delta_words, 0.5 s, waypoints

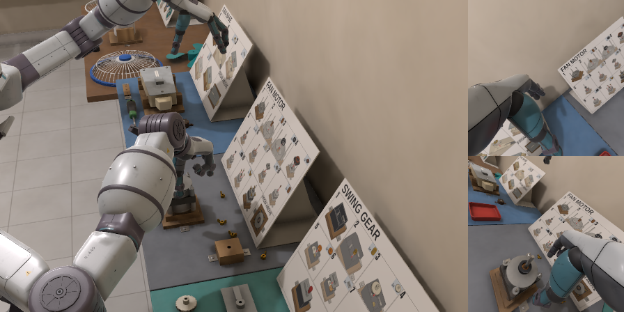R -118 883 1271, -1 100 6, 64 -4 77, 63, tips 22 1 153, 21 114 155, 9 54 93. L -118 683 1668, 0 100 0, -100 0 -5, 119, tips 22 14 152, 30 -130 154, 6 -130 154. Camera 1004, -1 54 84, 100 2 0

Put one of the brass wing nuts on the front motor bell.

R right 67 down 54 near 27 ccw 22 tipright 2 close 30t500521500i500479500m500500500 L away 1
